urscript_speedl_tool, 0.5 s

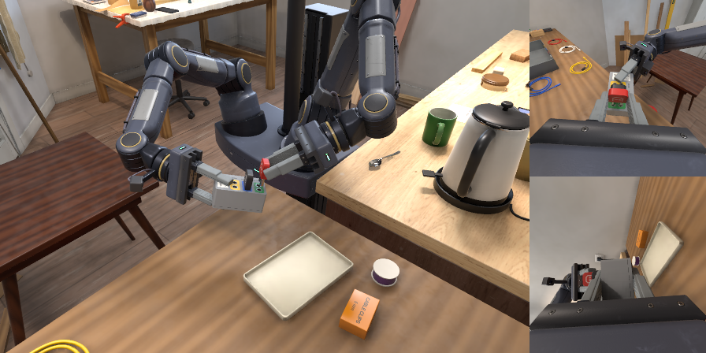R -79 477 589, 88 13 -46, -20 97 -12, 45. L 11 425 601, -89 43 -16, -12 11 99, 31. Camera 641, 0 60 80, 100 0 0

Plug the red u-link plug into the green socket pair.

speedl(in_tool([0.000, 0.000, 0.000, 0.00, 0.00, 0.00]), a=5) # right
rq_move(174) # right
speedl(in_tool([-0.007, 0.002, 0.010, 0.00, 0.00, 0.00]), a=5) # left
rq_move(255) # left
